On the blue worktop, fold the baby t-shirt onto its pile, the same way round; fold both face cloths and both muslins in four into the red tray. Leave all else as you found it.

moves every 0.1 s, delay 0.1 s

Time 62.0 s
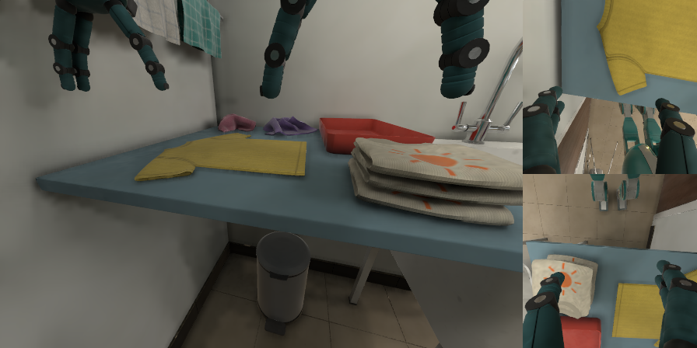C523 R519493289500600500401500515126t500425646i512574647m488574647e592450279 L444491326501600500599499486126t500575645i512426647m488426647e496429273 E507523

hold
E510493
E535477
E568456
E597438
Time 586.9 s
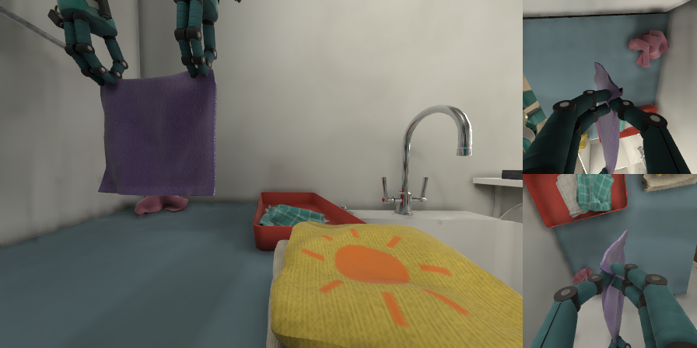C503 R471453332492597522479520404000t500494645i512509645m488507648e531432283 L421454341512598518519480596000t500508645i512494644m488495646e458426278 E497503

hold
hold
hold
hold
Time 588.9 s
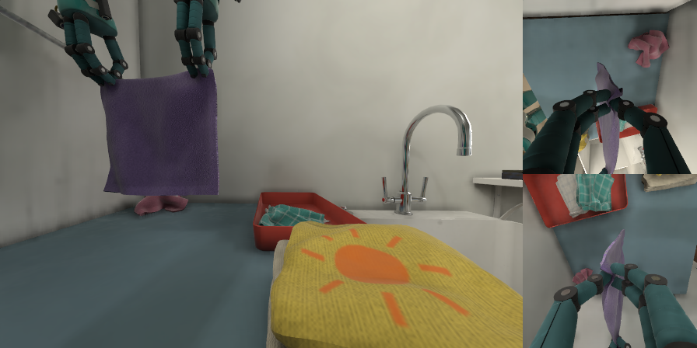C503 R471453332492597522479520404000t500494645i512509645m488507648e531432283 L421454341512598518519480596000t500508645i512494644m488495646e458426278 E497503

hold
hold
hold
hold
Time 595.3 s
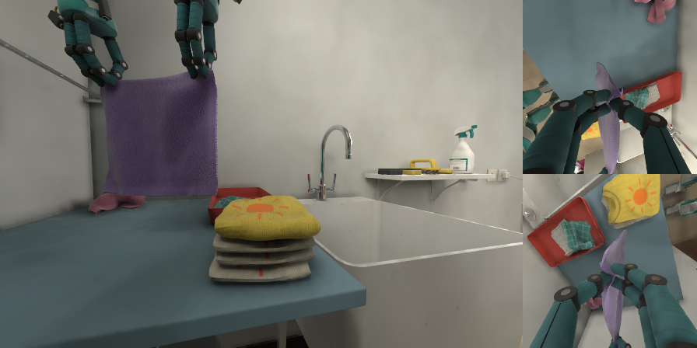C503 R471453332492597522479520404000t500494645i512508645m488507648e531432283 L421454341512598518519480596000t500508645i512493644m488495646e457421274 E497503

L499501500e494486490
R497501499 L497501501e492489493
R490501498500502501500 L491500503500502500500e487495498
R482501496501504501500 L485501505500504500500
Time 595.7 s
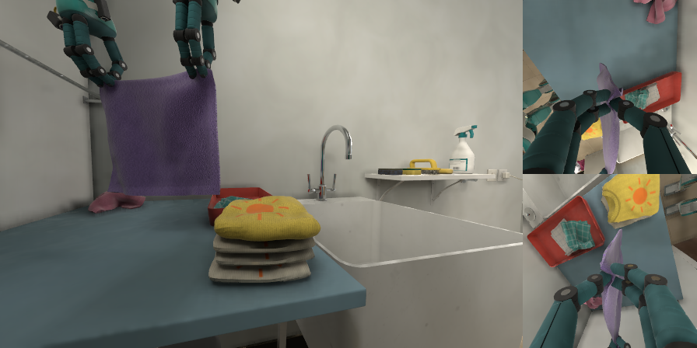C503 R469453331492597522478520404000t500494645i512508645m488507648e529433283 L420454342512598518520480596000t500508645i512493644m488495646e453416272 E497503

R475502495502505502500 L479504507500505499500
R473504495502506502500 L476505509501506499500
R475506496501507502500 L478506510501507499500
R479507498502507503500 L483508510501507499500
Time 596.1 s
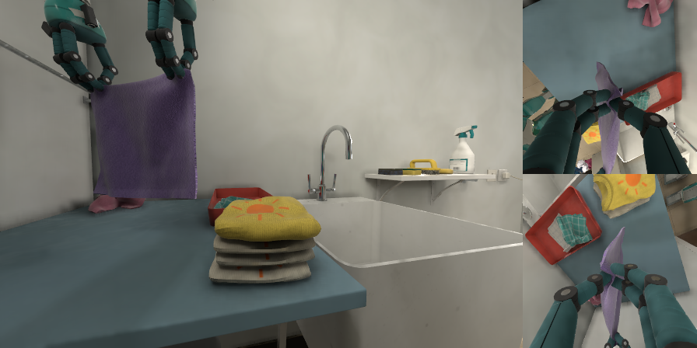C503 R458455329492597524469521407000t500494645i512508645m488507648e518433277 L411456346514597517528479594000t500508645i512493644m488495646e442420276 E497503

R484509500502506503500 L487509510501507499500
R489510503501506502500 L491510511501507499500
R494512506501504502500 L495512511500505500500
R499514508501503501500 L498514511500503500500
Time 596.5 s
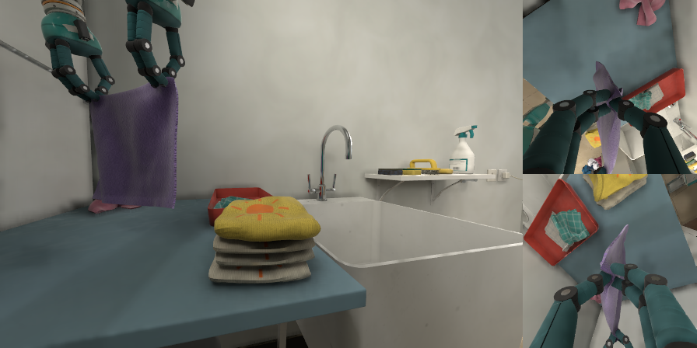C503 R453460330491596527461522410000t500494645i512508645m488507648e515435276 L406461350517597516536479591000t500508645i512493644m488495646e433425279 E497503

R504518511 L503517512
R505520511 L505520512
R505522508 L505521508e506505504
R503522504 L502522504
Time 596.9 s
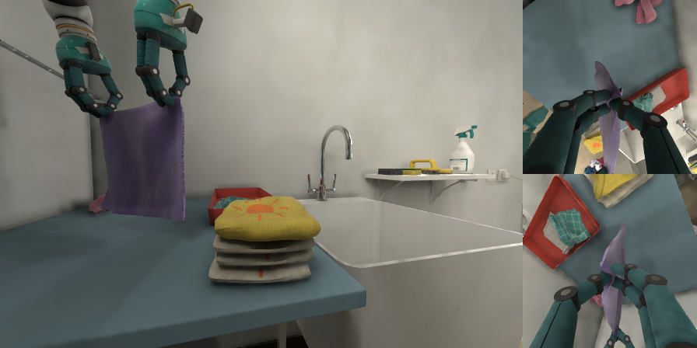C503 R455467334491596528460522411000t500494645i512508645m488507648e517439280 L408468354517597516537478590000t500508645i512493644m488495646e432429282 E497503

R501522501 L501522500
R499521497 L499521497
R498518492e510508508 L497517493
R496514488e509504505 L495513488
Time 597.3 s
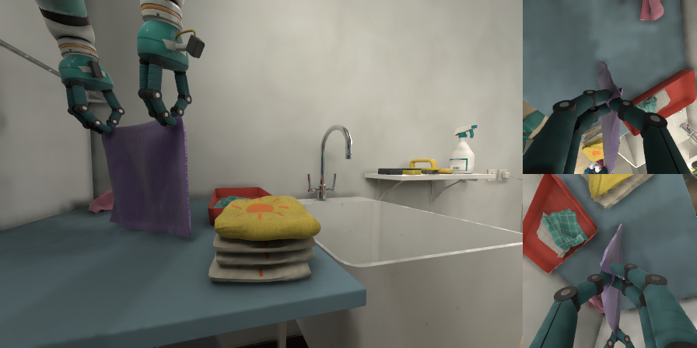C503 R455477334491596528460522411000t500494645i512508645m488507648e524445286 L407478353518597516537478590000t500508645i512493644m488495646e438430282 E497503

R493512483 L493511483
R492512480499500501500 L492511480
R492512481 L492512480e509492495
R493512482 L493512482e506492495
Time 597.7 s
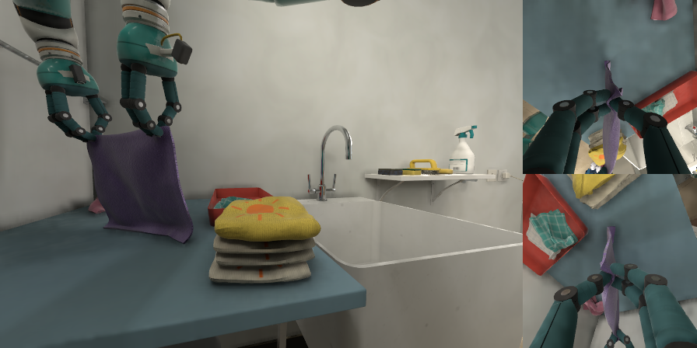C503 R452481327490596528460522411000t500494645i512508645m488507648e525447288 L404483347517597517537478590000t500508645i512493644m488495646e443428281 E497503

R493513482 L494512483
R493512483 L493511483
R494514483 L493513483
R494514484 L493514484e500494496
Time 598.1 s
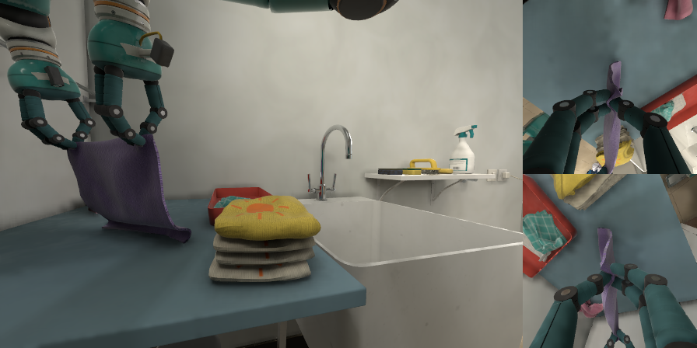C503 R448487320490596528460522411000t500494645i512508645m488507648e525450289 L401488339517597517537478590000t500508645i512493644m488495646e445424279 E497503

R493514484499499500500 L494514485e498493496
R493515484 L494514485499500500500e500498499
R494515484499500500500 L494515485e503504503
R495517486 L494517485498500501500
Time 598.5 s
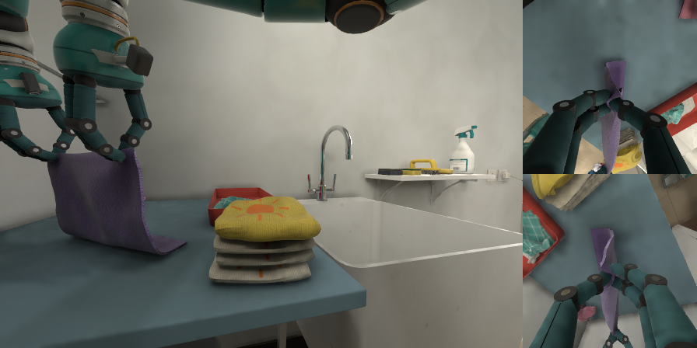C503 R445494312490596527460521411000t500494645i512508645m488507648e524454289 L398495332517597516537479591000t500508645i512493644m488495646e446424278 E497503

R495516487499500501500 L494516486
R494517486498500501500 L494517486
R494518485 L494518486498501500500
R495519487498500501500 L495519488497501501500
